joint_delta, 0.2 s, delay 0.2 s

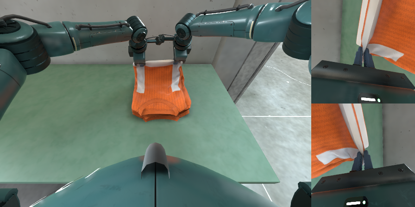R joints 108 14 -121 63 95 -54 -41, 680 -102 971, 50 2 -86, 86 3 50, 8. L joints 99 13 -104 63 79 -66 -32, 669 70 964, 50 2 -87, -87 -4 -50, 7. Torso joints 356. Base. Head 0 48. Camera 108 0 1282, 67 0 -74, 0 -100 0

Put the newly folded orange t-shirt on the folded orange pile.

R423452512371492531444501 L444451498377480551448499
